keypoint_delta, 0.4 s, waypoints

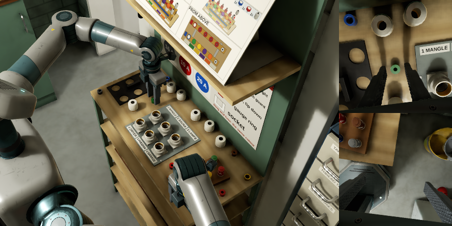R 43 1088 505, -1 100 0, 55 0 -84, 128. L -73 1177 1062, 0 100 0, 55 0 -84, 40. Base. Camera 1202, -1 77 64, 100 1 0

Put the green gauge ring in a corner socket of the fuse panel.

R501501500498500499500500500 L499504499501500501501500501 B500500500
